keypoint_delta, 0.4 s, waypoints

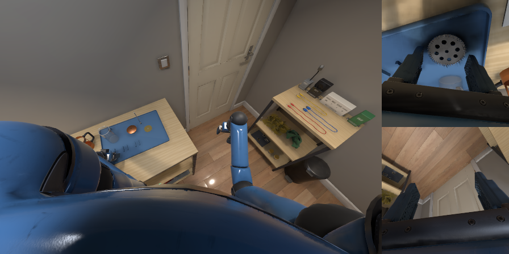R 224 715 386, 0 98 20, -100 -2 9, 94. L -534 840 280, -11 91 41, -99 -11 -1, 71. Base. Camera 1749, 0 86 51, 100 0 0

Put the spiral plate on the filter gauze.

R499500500 L500502500504501500495500500 B500500500
